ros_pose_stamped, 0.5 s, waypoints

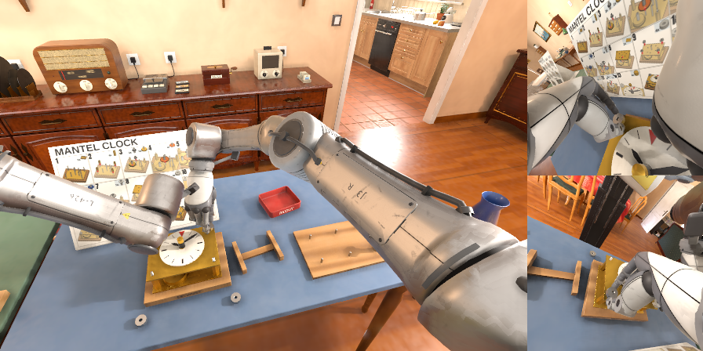R 643 -15 99, -3 0 -100, -93 36 3, 10, tips 16 34 133, 17 72 136, 7 48 67, -11 46 60. L 643 129 101, 2 3 -100, -73 -68 -4, 11, tips 15 -32 134, 17 -69 136, 7 -49 68, -11 -47 60. Base. Camera 142 -23 636, 76 -23 -61, -28 -96 0
right_pose: {position: {x: 0.6434, y: -0.0152, z: 0.0990}, orientation: {x: 0.567, y: -0.824, z: -0.010, w: 0.012}}
right_gripper: {position: 0.0099}
right_thumb: {thumb_x: 0.0159, thumb_y: 0.0340, thumb_z: 0.1332}
right_index: {index_x: 0.0165, index_y: 0.0718, index_z: 0.1362}
right_middle: {middle_x: 0.0071, middle_y: 0.0484, middle_z: 0.0674}
right_ring: {ring_x: -0.0109, ring_y: 0.0464, ring_z: 0.0599}
left_pose: {position: {x: 0.6426, y: 0.1291, z: 0.1005}, orientation: {x: -0.916, y: 0.400, z: -0.004, w: 0.018}}
left_gripper: {position: 0.0113}
left_thumb: {thumb_x: 0.0155, thumb_y: -0.0316, thumb_z: 0.1338}
left_index: {index_x: 0.0170, index_y: -0.0690, index_z: 0.1356}
left_middle: {middle_x: 0.0072, middle_y: -0.0490, middle_z: 0.0675}
left_ring: {ring_x: -0.0106, ring_y: -0.0467, ring_z: 0.0603}
base: {forward: 0.0000, left: 0.0000, turn_left: 0.000}

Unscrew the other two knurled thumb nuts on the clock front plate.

right_pose: {position: {x: 0.6417, y: -0.0154, z: 0.1087}, orientation: {x: 0.034, y: -0.999, z: -0.014, w: 0.002}}
right_gripper: {position: 0.0184}
right_thumb: {thumb_x: 0.0148, thumb_y: 0.0270, thumb_z: 0.1342}
right_index: {index_x: 0.0167, index_y: 0.0761, index_z: 0.1354}
right_middle: {middle_x: 0.0071, middle_y: 0.0474, middle_z: 0.0734}
right_ring: {ring_x: -0.0109, ring_y: 0.0454, ring_z: 0.0659}
left_pose: {position: {x: 0.6408, y: 0.1283, z: 0.1098}, orientation: {x: -0.557, y: 0.830, z: -0.010, w: 0.012}}
left_gripper: {position: 0.0186}
left_thumb: {thumb_x: 0.0144, thumb_y: -0.0264, thumb_z: 0.1337}
left_index: {index_x: 0.0165, index_y: -0.0751, index_z: 0.1357}
left_middle: {middle_x: 0.0072, middle_y: -0.0470, middle_z: 0.0745}
left_ring: {ring_x: -0.0106, ring_y: -0.0457, ring_z: 0.0663}
base: {forward: 0.0000, left: 0.0001, turn_left: 0.000}
